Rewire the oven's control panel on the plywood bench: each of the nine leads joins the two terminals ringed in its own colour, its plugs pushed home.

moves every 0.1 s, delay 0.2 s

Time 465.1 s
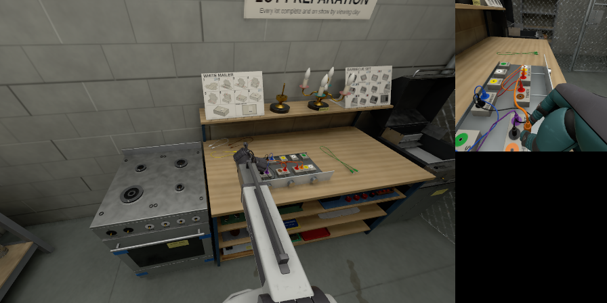C537 R548673436507583556599501486000t516540622i516562622m507532570r493529564l483531557e521631384

R500514501
hold
hold
R501500500
hold
hold
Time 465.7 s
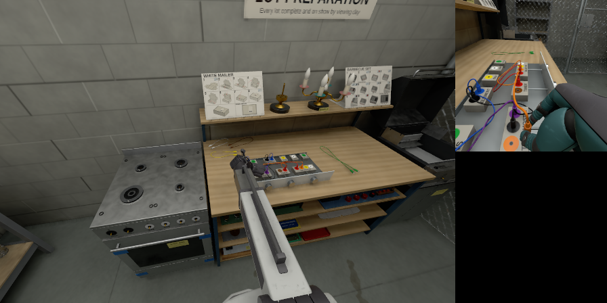C537 R548680436509583555599500484000t516540622i516562622m507532570r493529564l483531557e519637385

R501500500
hold
hold
R501500501
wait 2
R501506508t502514494i502485496m500500501r499500499
R501511516499500501500t504523488i504476491m500500502l501500502
R501514520t505529485i505470488m500500501l501500501
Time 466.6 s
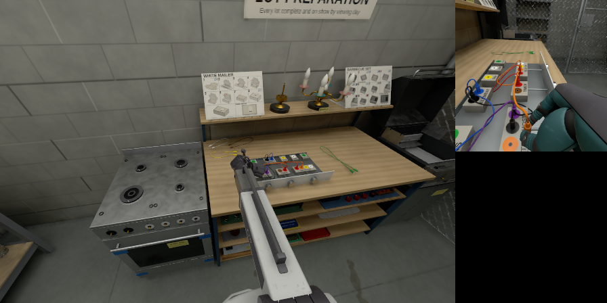C537 R549680436509583555599500484000t516540622i516562622m507532570r493529564l483531557e520638386

R501513519
R501512512t504529484m500500499
R500510504
R500508500r500500498
R500505500
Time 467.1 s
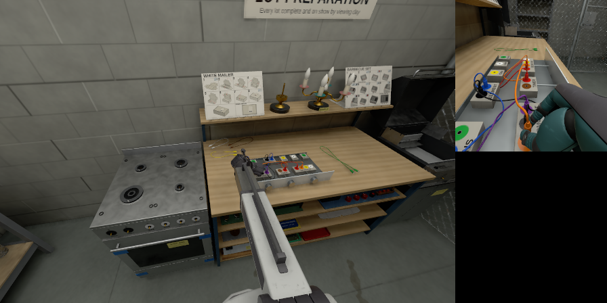C537 R549687444509583555599500484000t516541622i516561622m507532571r492529565l483531557e520643394

R501503500
hold
hold
hold
R499500501
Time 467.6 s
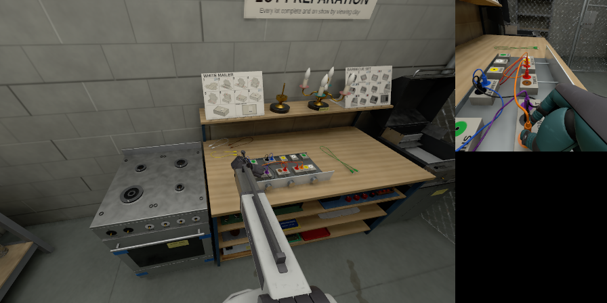C537 R549689443508583555599500484000t516541621i516561622m507532571r492529564l483531557e520644393

R498501501
R499503501
R500504501
R500505501
R500505501
R500506501t504527485i506469487m500500499
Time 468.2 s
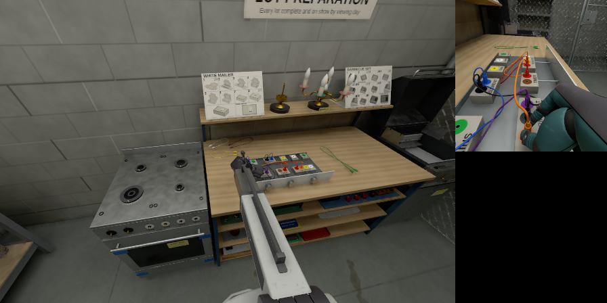C537 R549690444509583555599500484000t516541621i516562622m507532571r492529564l483531557e520645394

R500508501
R500510501499500501500
R500510501
hold
R499508502t502526486
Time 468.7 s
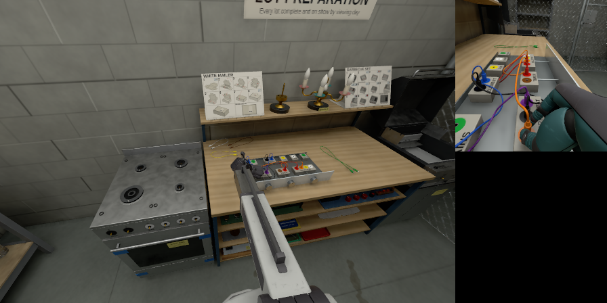C537 R549692444508583555599500484000t517541621i516562622m507532570r492529564l483531557e520647394

R499505502
hold
Rt500520490i504476492l501500500
R499503501t500507497i501492498r500500499l501500500
R499502501t500499500i499500500r500500501l500500501
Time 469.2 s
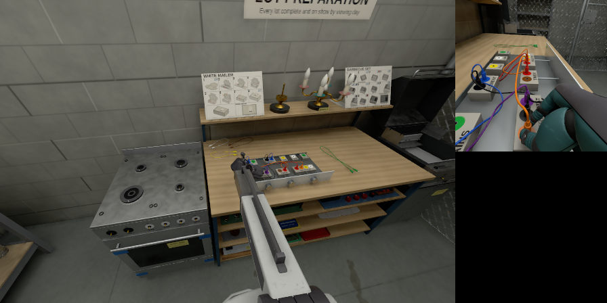C537 R549692444508583555599500484000t517541621i516562622m507532570r492529564l483531557e520647394

R500501502i498500500r500500501l500500501
Rt500499500i499500500r499500500
R500500501t500499500r500500499
Rt500497500i499502500
Rt499492500i499504500m500500504r500500503l500500503
Rt499492500i500505500m500501507r499501505l500500505
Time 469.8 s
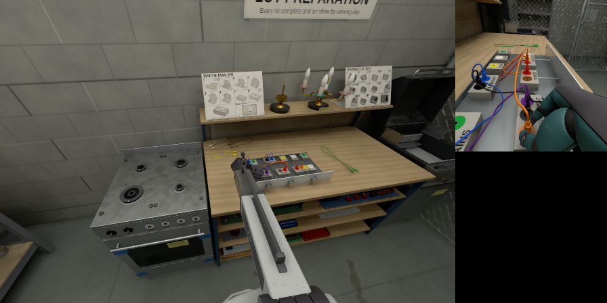C537 R549692444508584554599501484000t517539621i515564623m507532570r492529565l483531557e520647394

Rt499493500i500503500m500500509r499501505l500500507
Rt499497500i501500500m499502510l500501508
R500498499t499497501i500499500m499502506r500501503
R499487492i500498500m499503505r500501503
R497473486500499500500m500501503r500501503
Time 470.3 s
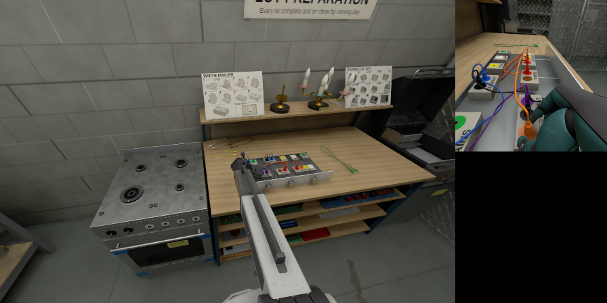C537 R549692443508584554599501484005t516530622i516568623m506534582r492530572l482531565e520647394

R495456489499497498500m500501503r499501503l500501502
R491446498496494496500m500501503r499501503l500501502
R483455513491486492500l500501502
R475470525486478487500r500500502l500501502
R470484530484474483500
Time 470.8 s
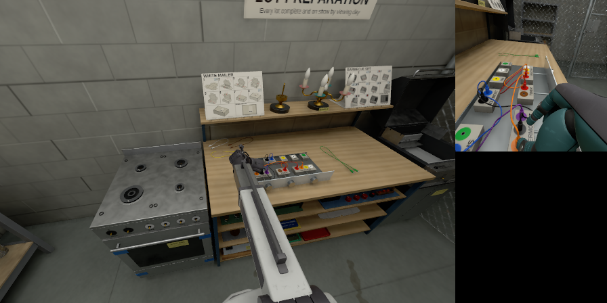C537 R544670441507586550600494496007t515529622i515566623m506536586r491532577l482532568e517629390

R469491528483474482500
R470496525483475482500l501500501
R471499524483476482500
R471503522482477482500
R471506520482478481500l500500501
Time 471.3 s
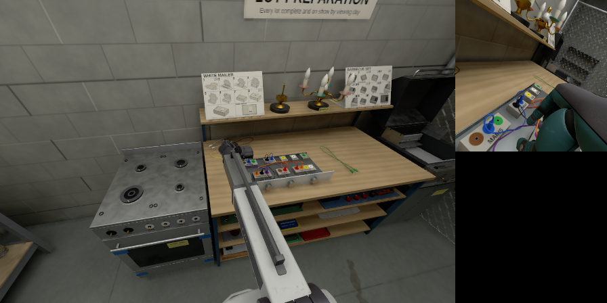C537 R530666453518594528586471542007t515529622i515566623m506536586r491531578l482532570e506626399

R471509518482478480500
R472512517482478480500
R473515516482478480500
R474517514481479480500
R473520513481480479500
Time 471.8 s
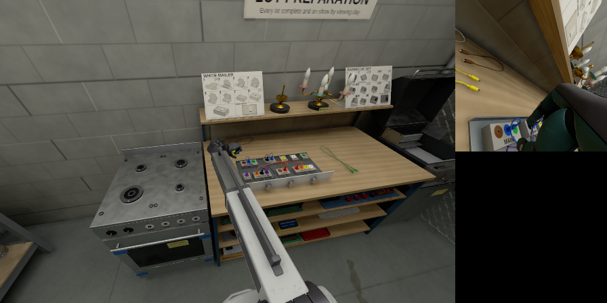C537 R514671463548587508544469584007t515529622i515566623m506536586r491531579l482532570e488632410

R474522512482481480500
R477523510483482481500
R481522508485485483500
R486518505489489488500
R491514503492492492500
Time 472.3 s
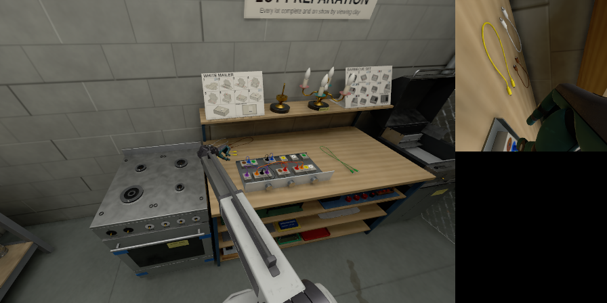C537 R501681468575566504504491599007t515529622i515566623m506536586r491531579l482532570e475644416

R496507501496496496500
hold
hold
hold
B501499500
B507495500
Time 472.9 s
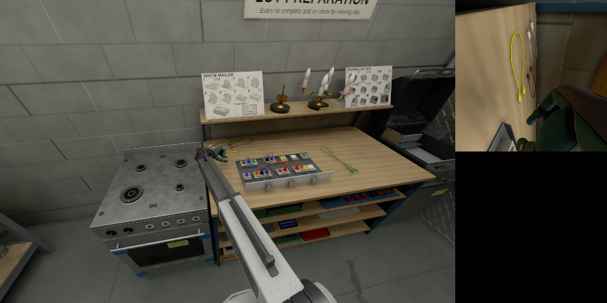C537 R499685469580560505496498600007t515529622i515566623m506536586r491531579l482532570e472648417

B518487500
R502502503 B530478500
B540470499
B544467499
B544467500
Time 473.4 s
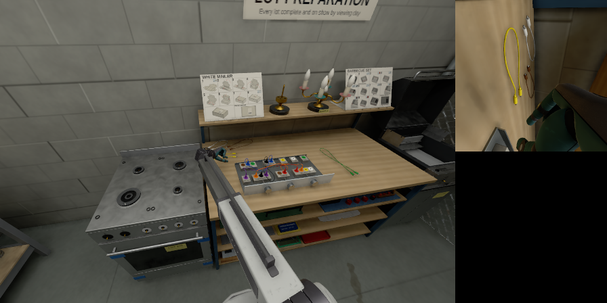C538 R497684471580560504497497600007t515529622i515566623m506536586r491531579l482532570e470647419

B539471500
B530478500
B518487500
hold
hold
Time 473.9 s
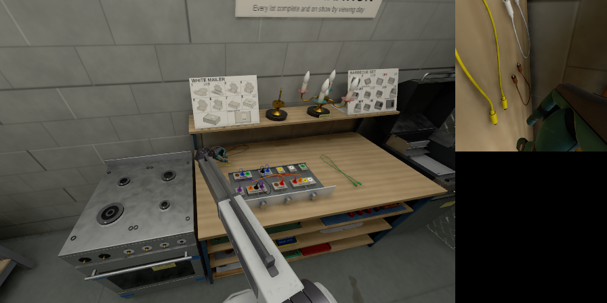C537 R499683473580560504496498600007t515529622i515566623m506536586r491531579l482532570e472645420

hold
hold
hold
hold
hold
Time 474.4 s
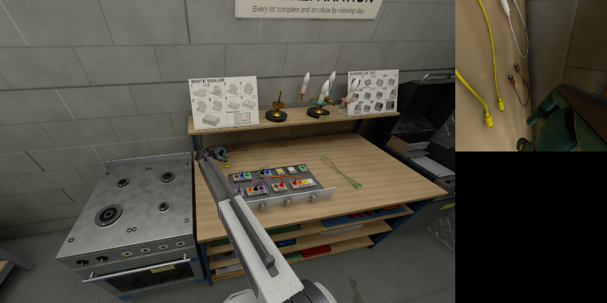C538 R498685467580560504496498600007t515529622i515566623m506536586r491531579l482532570e471648415

R501512500
R501522500
R501516501
R500505501
hold
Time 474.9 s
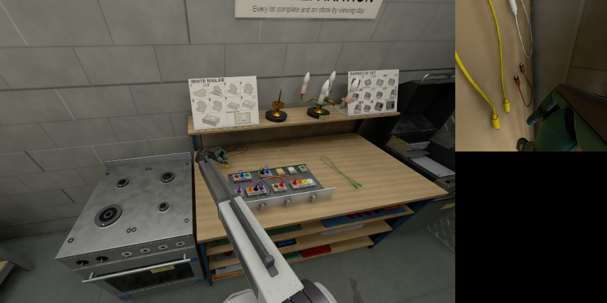C538 R498691467580560504496498600007t515529622i515566623m506536586r491531579l482532570e471653415

R501500500
hold
R501500500
R501504500500500499500
R501512500501501498500
R501518500501502497500
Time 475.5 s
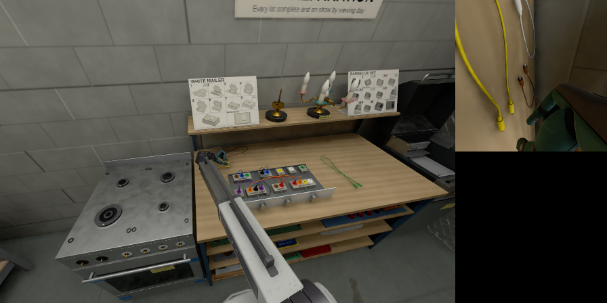C538 R498692467580560504496498600007t515529622i515566623m506536586r491531579l482532570e471654415

R501519500501502497500
R501517500501501498500
R501514500
R500510501
R500507501
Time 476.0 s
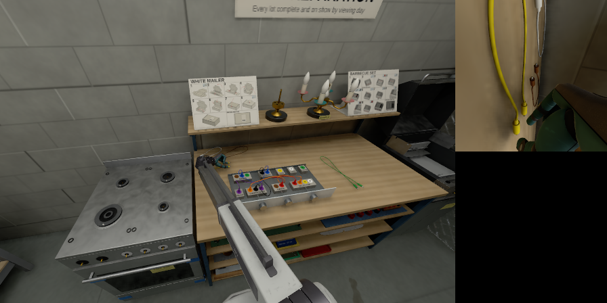C538 R498700467582556503499496600007t515529622i515566623m506536586r491531579l482532570e469663415

R501506500
R501505500
R501504501
Rt502500500
Rt504500500
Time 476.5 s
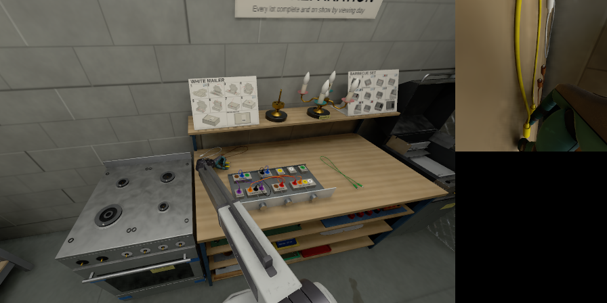C538 R498704467583556503499496600007t513529622i515566623m506536586r491531579l482532570e469667416

hold
Rt505500500
Rt503504500i500496499
Rt503505500i500495499
Ri500497499
Rt503506500i500501500
Rt503506500
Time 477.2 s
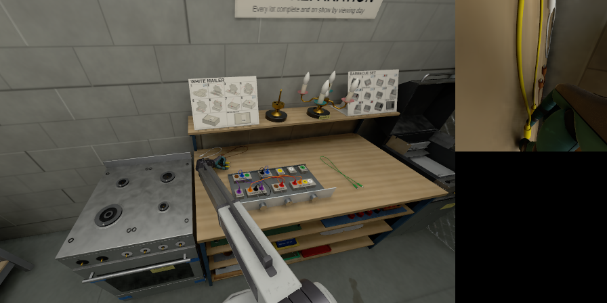C538 R498704467583556503499496600004t512530622i516563622m506536586r491531579l482532570e469667416

Ri499503501
Rt503506500i499507501
Rt503506500
Rt503506499
Rt503507499
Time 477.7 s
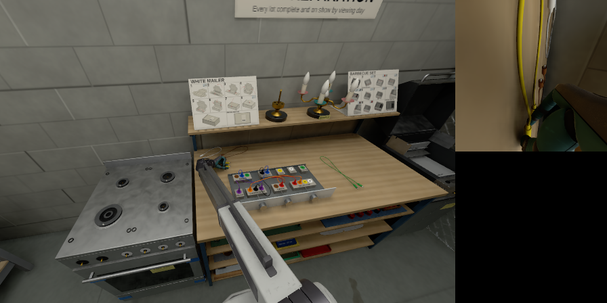C538 R498704467583556503499496600001t512536623i515568623m506536586r491531579l482532570e469667416

hold
hold
Rt504504498i501494499
Rt505510496i502487498m500499498r500499497l501500499
Rt505516493i503482496m500498496r500499496l502499496
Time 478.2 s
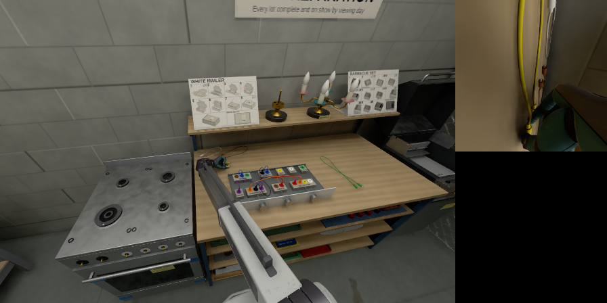C538 R498704467583556503499496600000t512538623i515570623m506537587r491531579l482532570e469667416

Rt505517492i503483496m500498496
Rt504517493i502486497m500498496r500499496l502499496
R500499500t504516493m500498496r500499496l501499496
R500497500i502486496m500498496r500499496l501499496
R501494500t504516494i502488497m501498496r500499496l501499496
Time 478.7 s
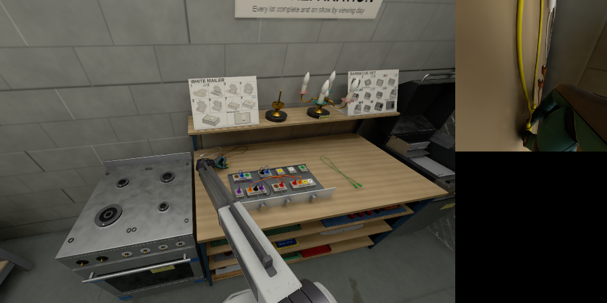C538 R498704467583556504499496600000t513541621i516563622m506536584r491530575l483531565e469667416

R501492500t502510497i501493499m501499496r500499496l501500496
R501492500t502508498i501495499m500499496r500499496
R501493501m500499496r500499496
Rt501509497m500499496r500499496l500501499
Rm500499496
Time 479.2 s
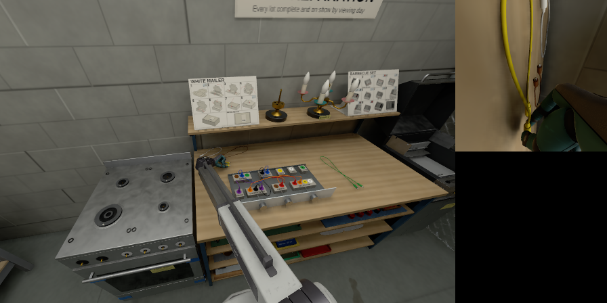C538 R498701467582556504499496600000t514540622i516563622m506536580r492529569l484530559e469664415

hold
Rm500499496r500501498
R501492499501500501500
R501478498503501502500
R503462492505503506500t501508497m500498498r500501498
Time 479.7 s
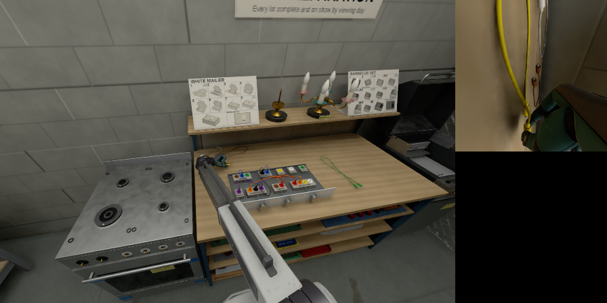C538 R498699467582557504499495600000t513541622i516563622m506534575r492529567l483531558e469662415

R506449483507506512500
R509443473509509517500
R510445466509511520500t501509497i500493499r500500498
R512449462508511521500t502511496i501492498m501500498r500500497
R513450460508511521500t502513495i501490498
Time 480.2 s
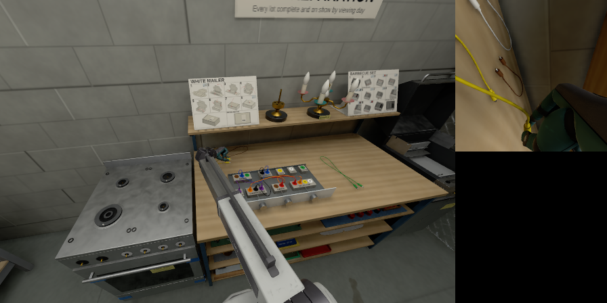C538 R500676458570572504511484598000t513541622i516563622m506533573r492529566l483531558e474642407

R514449463508512522500t502514494i502488497m500500497l501500500
R514445470509513522500t502515494i502486497m500499498
R515441479509513522500t502516493i502484496m500499498
R515439488509513522500t503516493
R513437494510512522500
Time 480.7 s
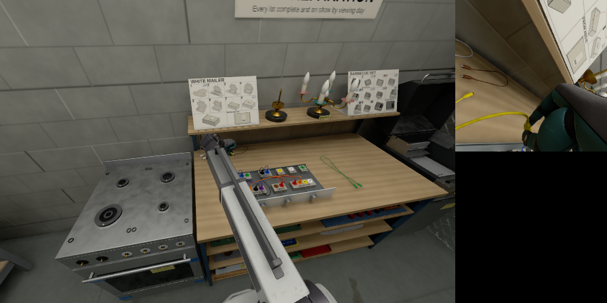C538 R505649439536593506539479590000t513542622i516563622m507533571r492529565l484531557e487612388

R511437498510511521500
R508436499509510521500
R506437499508509521500
R505438499508508520500
R504438499507508520500
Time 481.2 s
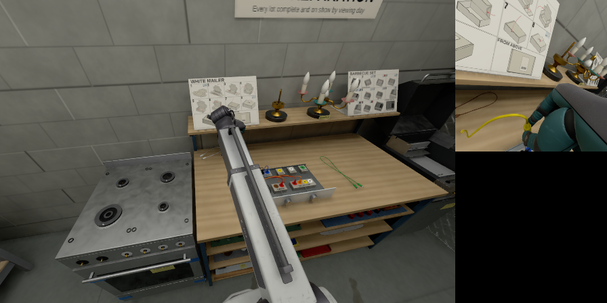C538 R509614437499598519564486575000t512541622i516562622m507533571r492529565l484531557e501580382

R503440499507507518500
R503446500506505515500
R502454500505503511500
R502462500505501507500
R501472500504501503500
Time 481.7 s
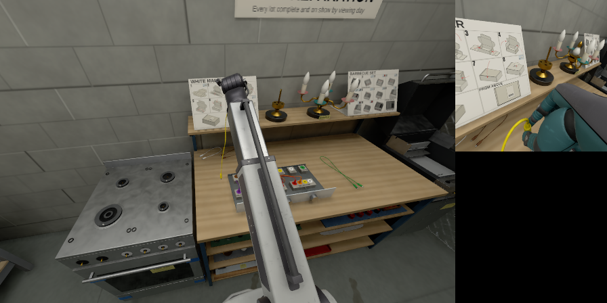C538 R510582436471590533575500566000t512541622i516562622m507533571r492529565l484531557e510553379

R501480501503500501500
R501487501
R501494501t504512495i501491498l500500499
Rt504508497i501495499l500500501
Rm500499500
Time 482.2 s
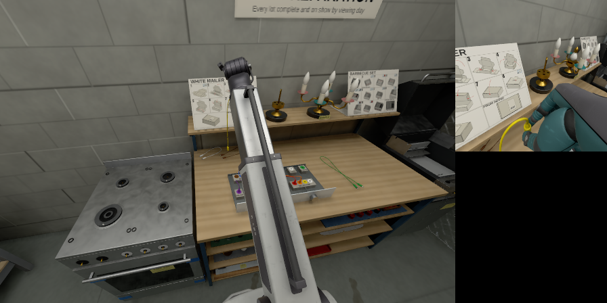C538 R510570436467587538575500566000t512541622i516562622m507533571r492529565l484531557e512542377

Rt503508497m500500501
Rt502507498r499500499l501500502
hold
R501501502
hold
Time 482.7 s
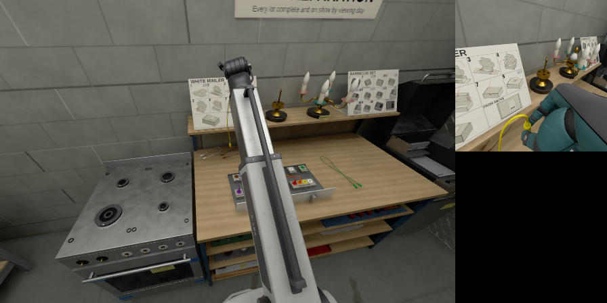C538 R510570436467587538575500566000t514541622i516564622m507533572r492529565l483531557e512542377

Rt501508497m500500501r500500499
hold
hold
hold
hold
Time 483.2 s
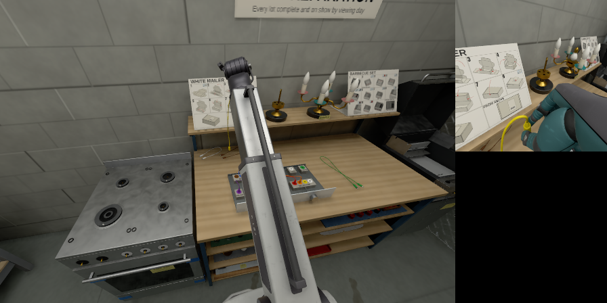C538 R510570436467587538575500566000t514541622i516564622m507533572r492529565l483531558e512542377

hold
hold
hold
R509500497
R519500493501500501500
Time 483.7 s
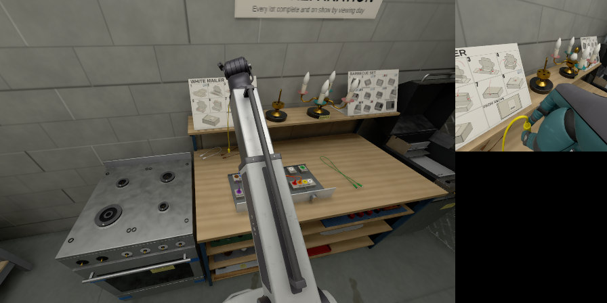C538 R510570436467587538575500566000t514541622i516564622m507533572r492529565l483531558e512542377

R526500490501501501500
R531500488501501500500
R533500488501501500500t500507497
R536500487501501500500
R542501484501501500500t500509496i501491498m500499500
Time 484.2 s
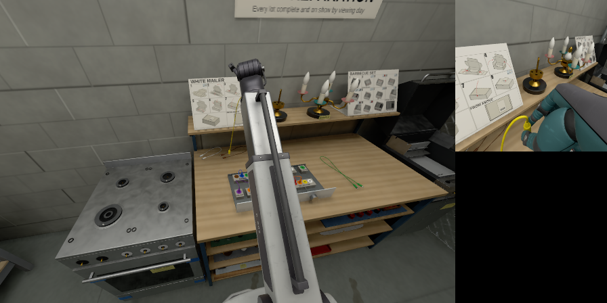C538 R522570431467586539576500565000t514541622i516564622m507533572r492529565l483531558e520543372

R549501480502502500500t501508497i501492499
R555501476502503500500
R558501474502503499500t502510496i501491498m500500499l500500501
R559501473502503499500t502512495i501490497r500500498
R559501473502503499500t503514494i502488497l501500500
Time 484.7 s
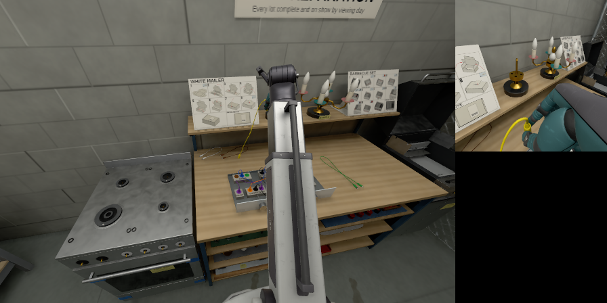C538 R547570421468584543578498562000t512541622i516563622m507533572r492529565l483531558e540545361

R558501473502504499500t503515494i502486497m500500499
R557501474502505498500t503516493i502484496
R557501474501505498500
R558501474501505498500t504516493
R558501474501505498500
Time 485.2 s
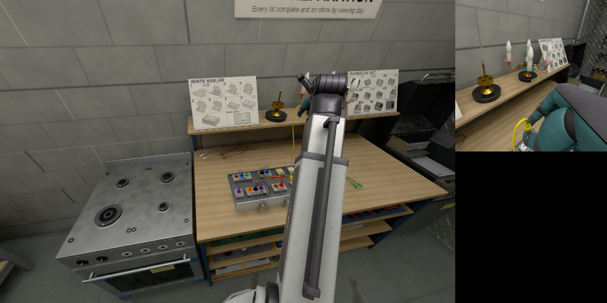C538 R579570406472583549582494557000t511542621i516562622m507533571r493529564l483531557e563548346

R557501474501505498500
R557501474500505498500
R556503474500505498500
R554510476499504499500
R551517478
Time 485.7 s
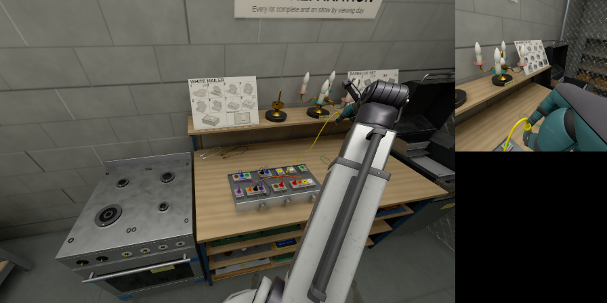C538 R610571391478582553586490550000t511542621i516562622m507533571r493529564l483531557e585550334

R544524482498501501500
R538529484498501501500
R534528486498501501500
R531525486498500502500
R526523488
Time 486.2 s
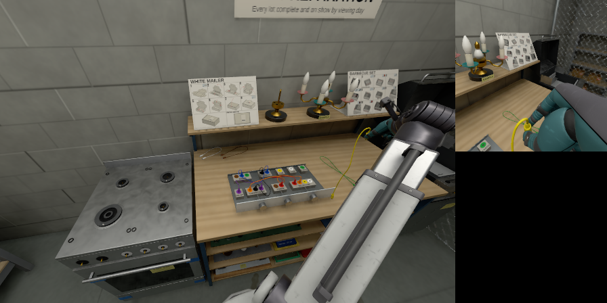C538 R635582380479583552587492548000t511542621i516562622m507533571r493529564l483531557e605557325

R520522491499500502500
R512524495499499502500
R506526498498498502500t505516493
R501518500
Rt505514494i502488497m500499499
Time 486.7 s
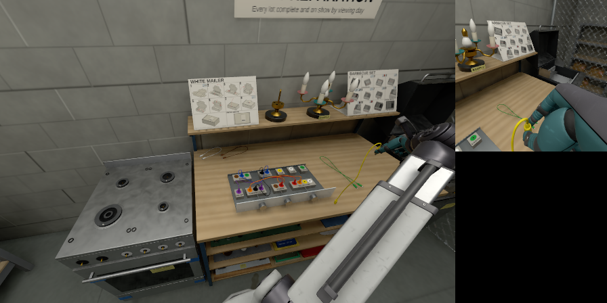C538 R646597374474583550587498550000t512542621i516562622m507533571r493529564l483531557e618569321

R499500501t505512495i502489497
Rt504507498i501495499
Rm500500501
Ri500494499l500500501
R498499502t501507497r499501499l500500502
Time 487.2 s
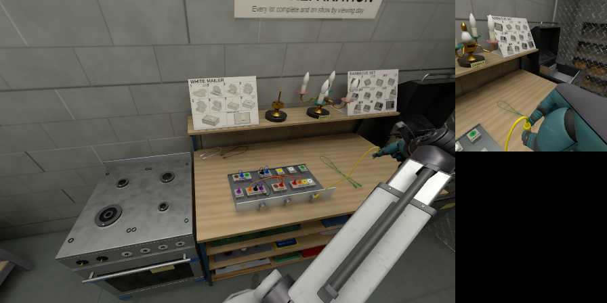C538 R646598374474583549587498550000t514541622i516564622m507533571r493529564l483531557e618570321

hold
hold
hold
R498503505500500501500
R496508511
